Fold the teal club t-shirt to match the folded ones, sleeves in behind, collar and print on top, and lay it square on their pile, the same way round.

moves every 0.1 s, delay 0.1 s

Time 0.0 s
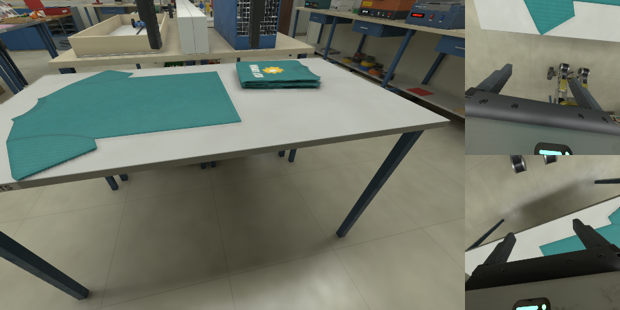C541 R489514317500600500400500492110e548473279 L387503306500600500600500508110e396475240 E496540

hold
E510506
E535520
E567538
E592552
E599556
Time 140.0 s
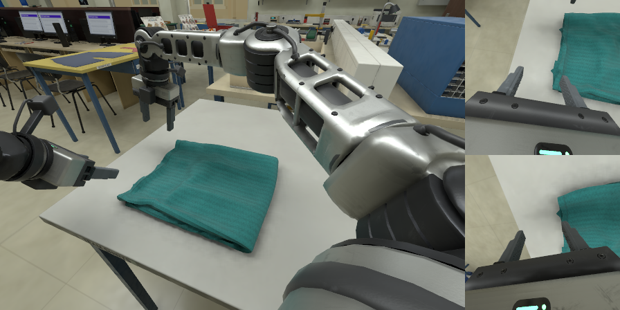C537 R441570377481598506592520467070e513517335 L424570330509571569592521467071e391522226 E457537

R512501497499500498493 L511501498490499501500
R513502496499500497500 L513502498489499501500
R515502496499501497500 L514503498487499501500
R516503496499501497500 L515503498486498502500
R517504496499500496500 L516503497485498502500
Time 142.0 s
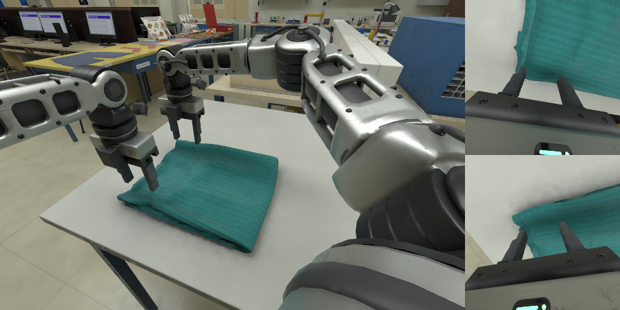C537 R463580372500600500594500465062e526518338 L446580326501600503594500465061e423522256 E457537

R501509500 L500508501
R501510500 L501509501
R501510499 L502510501499500501500
R500510499500500501500 L502511501e506503503
R501511500 L501511501e504503503
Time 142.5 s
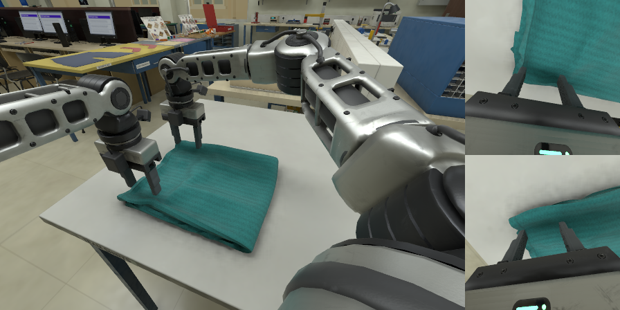C537 R463584372500600500594500465062e527520339 L446584327501600501594500465061e424524257 E457537

R501510500 L500510501499500500500e504504502
R500508499 L501509501
R500507499 L501507501
hold
R500501500
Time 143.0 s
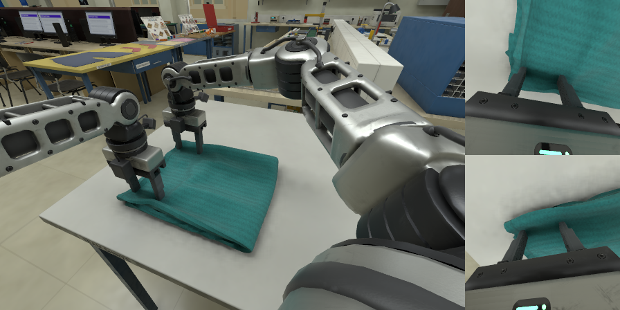C537 R463589371499600500594501465062e527522339 L447589327500600500594500465061e426526258 E457537

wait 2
L500500500
R500501500 L500501500
R500502500 L500502500
R500503500 L500502500
R500503500 L500502500
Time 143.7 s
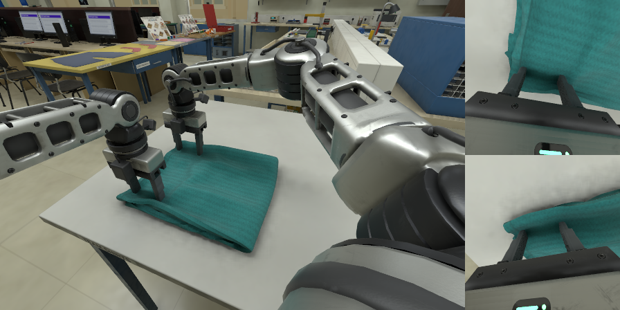C537 R463590371500600500594500465062e527522339 L447590327500600500594500465061e426526258 E457537

R500503500 L500502500
R500503500 L500502500
L500503500
R500502500 L500503500
L500503500
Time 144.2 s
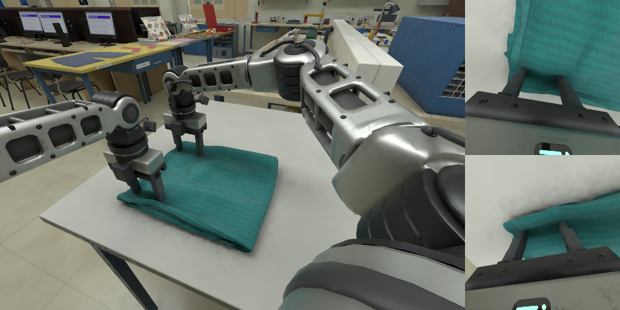C537 R463591371500600500594500465062e527522339 L447591327500600500594500465061e426527258 E457537

R500503500 L500503500
L500503500
hold
R500503500 L500503501
hold
L500503500
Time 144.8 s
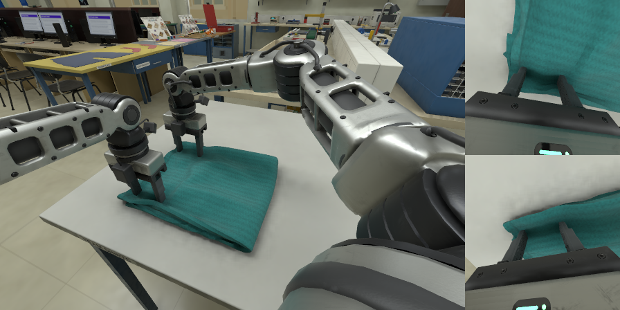C537 R463591372500600500594500465062e527523340 L447591327500600500594500465061e426528259 E457537

R500504500 L500504500
hold
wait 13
R500504500499500500492 L500503500500500501492
hold
R499504500500500501492 L499504501500500500492
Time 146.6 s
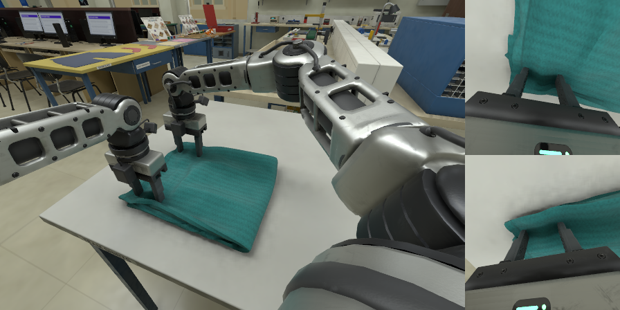C537 R463591372500600500594500465054e526523340 L447591327500600500594500465053e426527259 E457537

hold
R500504501500500500492 L499504500499500500492
hold
R499504501500500501492 L499504501500500501492
hold
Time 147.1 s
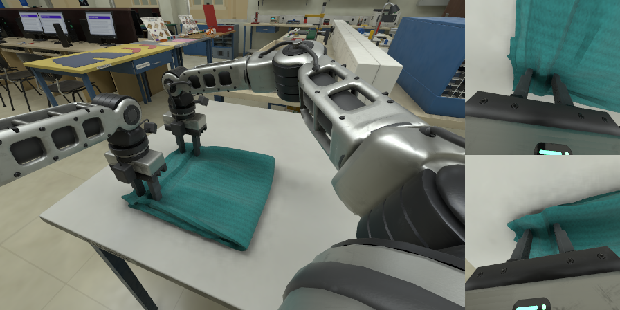C537 R463591372500600500594500465034e526523340 L447591327501600500594499465031e427528259 E457537

R500504501500500500492 L500504500500500500492
hold
R499504501500500500492 L499505500500500500492
hold
R500504501499500501492 L499504500499500500493
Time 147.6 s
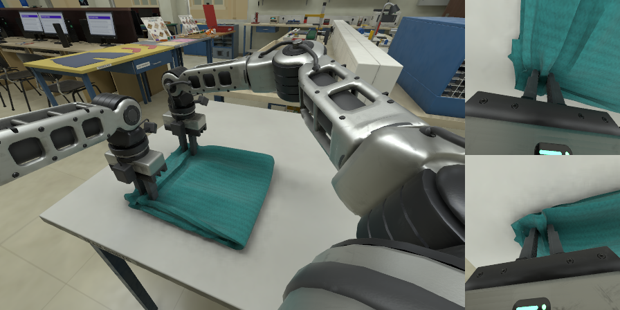C537 R463591372500600500594500465020e526523340 L447591327500600501594500465017e426528259 E457537

hold
R501505501500500500495 L500505500499500500495
hold
R501504500500500499497
hold
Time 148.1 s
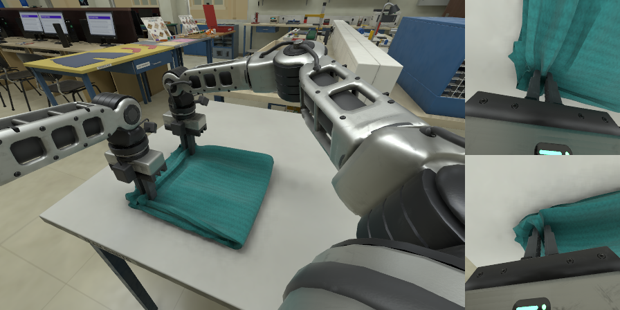C537 R463591372499600500594501465007e526523340 L447591327500600500594500465010e427528259 E457537

L500504500500500500496
R501505501499500500500
R501505500499500500497
hold
hold
hold
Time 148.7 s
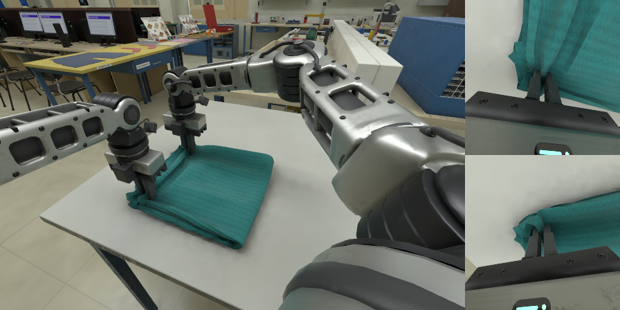C537 R463591372499600500594501465007e527523340 L447591327500600500594500465009e427528259 E457537

hold
hold
hold
R501504501
hold
R501505500
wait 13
R501502500 L500502500
R501498500 L501498500
R502495500 L501495500499500500497
R502491500 L501492499500500500497
R501488500 L502489499500500500497
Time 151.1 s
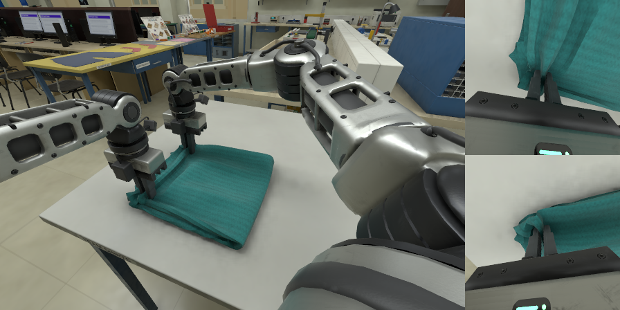C537 R464590371500600500594500465006e527522339 L447590327500600500594500465008e427527259 E457537

R501487500 L501487500
R501488500 L501487500500500500497
R502488499 L501488499
R501488499 L501488499
R501489500 L501489500
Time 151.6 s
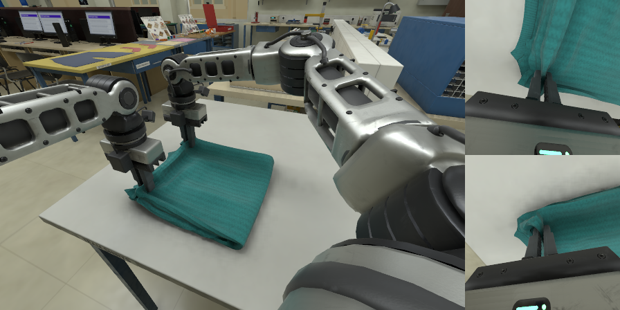C537 R464583371500600500594500465006e529519339 L448583327500600500594500465008e427523258 E457537

R501491501 L500491500
R501493500500500499500 L500493500
R501496500 L500496500
R500499500
hold
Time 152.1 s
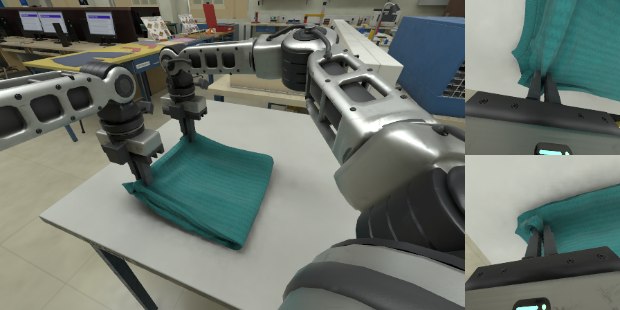C537 R465579371500600500594499465006e529518339 L448579327500600500594500465008e427522258 E457537

hold
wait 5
R500503500 L500503500
R499507500 L500507500
R499510500 L499510500
R499511500501501501500 L499512500
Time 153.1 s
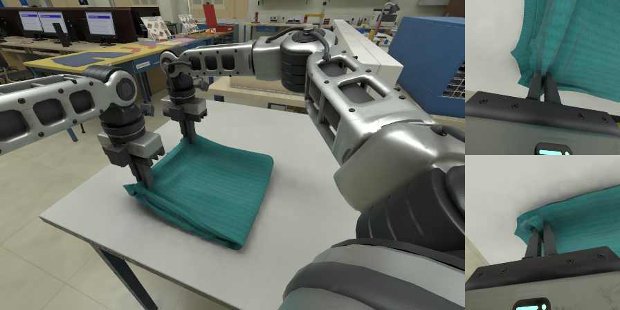C537 R465581371501600500594499466006e528518339 L448581327500600500594500465008e427522258 E457537

R499512500 L499513500500501500500
R499513501 L499513500e501503502
R499513501 L499512500
R499512500 L500511501
R499510500 L499511500
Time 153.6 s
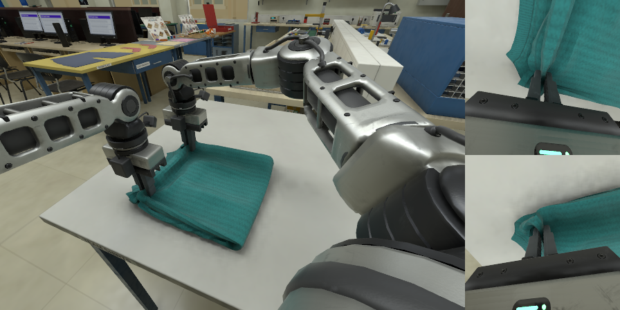C537 R464588371500600500594500465006e528521339 L448588327500600500593500464008e427525258 E457537

R499508500 L499509500
R500505500
hold
R500501501 L500502500
hold
hold
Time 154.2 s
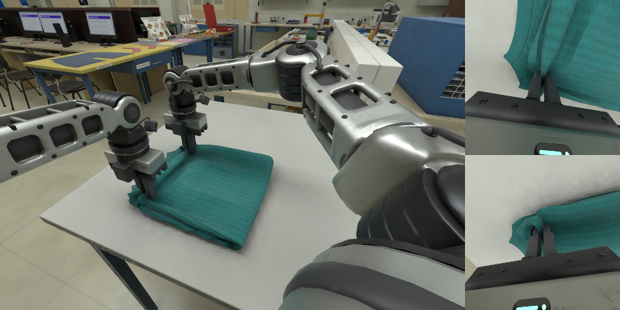C537 R464591371500600500594500465006e528523340 L447590327500600500593500465008e426527258 E457537

hold
R500501500
hold
hold
R500502501
hold
L500501500
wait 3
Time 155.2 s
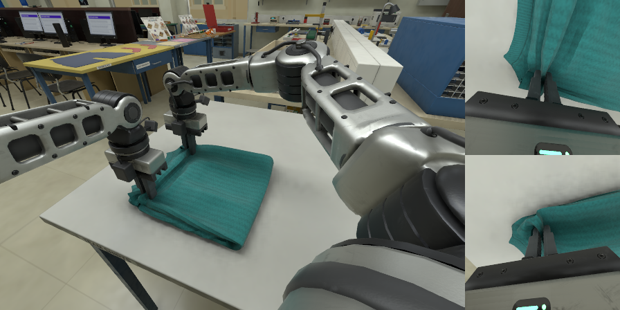C537 R464591371500600500594500465006e527523340 L447590327500600500593500464008e427527259 E457537

hold
R500501500500500500540 L500502499500500500540
R504501499500500500540 L504502498500500500540
R508501497500500500540 L508501497500500500540
R510501496500500500514 L510499496500500500512
R510501496 L510499496
R510501496 L510501497
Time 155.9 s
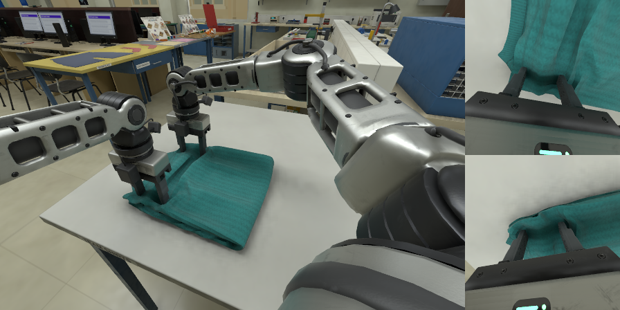C537 R467591370500600500594500465059e532522340 L450591326500600500594500465059e426526258 E457537

R509501497 L510501497
R506502498
hold
L500501500
hold
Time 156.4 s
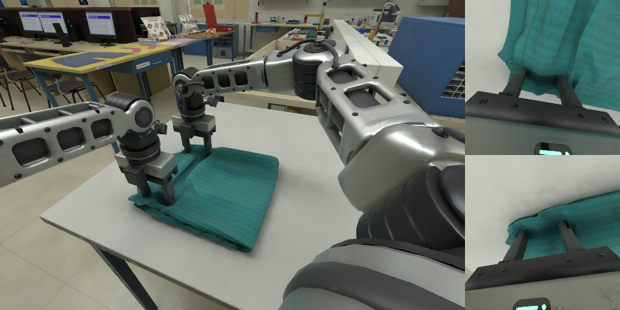C537 R470591369500600501594501465059e535522340 L454591325500600500594500465059e426526258 E457537

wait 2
R500498500 L500498500
R501495501 L500495500
R501492501 L500492499
R500490502 L500490499
R500490501 L500490499
